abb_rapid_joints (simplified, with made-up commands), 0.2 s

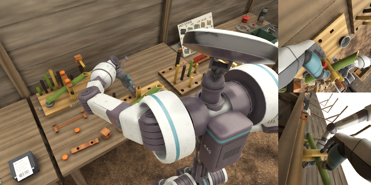R joints 5 44 -59 117 -133 -37 82, 394 2 901, 98 18 2, -17 85 50, 44, tips 22 26 153, 30 90 154, 6 91 155. L joints 70 23 -77 58 111 -107 39, 573 64 910, -98 -18 0, -5 26 97, 59, tips 21 -18 153, 30 -98 154, 6 -98 154. Torso joints 551. Base. Camera -297 423 1985, 60 -26 -76, -39 -92 1
T_ROB_R: MoveAbsJ [4.9,43.5,-58.9,117.4,-132.8,-37.3,82.0], v10, fine, tool0;
T_ROB_R: g_MoveTo 44.0;
T_ROB_R: Set_thumb [21.6,26.0,153.1];
T_ROB_R: Set_index [30.1,90.2,154.3];
T_ROB_R: Set_middle [5.8,90.5,154.7];
T_ROB_L: MoveAbsJ [70.2,23.3,-76.5,58.2,110.6,-107.1,39.0], v10, fine, tool0;
T_ROB_L: g_MoveTo 59.3;
T_ROB_L: Set_thumb [21.1,-18.3,153.2];
T_ROB_L: Set_index [30.2,-97.6,154.2];
T_ROB_L: Set_middle [5.7,-98.4,154.1];
Set_torso [551.1];
Set_base [0.0,0.0,0.0];

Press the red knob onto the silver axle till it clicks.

T_ROB_R: g_MoveTo 44.4;
T_ROB_R: Set_thumb [21.2,25.9,153.2];
T_ROB_R: Set_index [30.1,90.3,154.3];
T_ROB_R: Set_middle [5.7,90.7,154.8];
T_ROB_L: MoveAbsJ [70.4,22.8,-76.5,57.0,110.5,-107.5,38.4], v30, fine, tool0;
T_ROB_L: g_MoveTo 59.9;
T_ROB_L: Set_thumb [21.2,-18.2,153.2];
T_ROB_L: Set_index [30.1,-97.3,154.2];
T_ROB_L: Set_middle [5.8,-98.2,154.1];
